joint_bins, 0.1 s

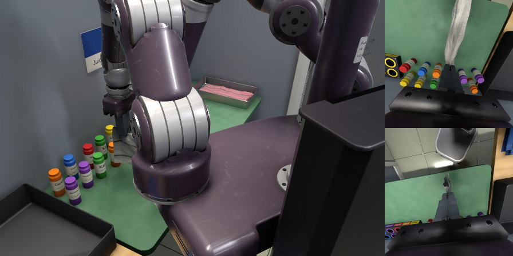R joints -44 43 0 118 0 19 9, 323 64 194, 0 0 -100, -58 82 0, 3. L joints -4 30 32 87 0 30 39, 467 163 193, 0 0 -100, -57 82 0, 2. Torso joints 850. Base. Camera -312 352 706, 74 -40 -54, -47 -88 2

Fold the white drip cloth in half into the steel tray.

128 128 128 128 128 128 128 14 128 128 128 128 128 128 128 0 128 128 128 128
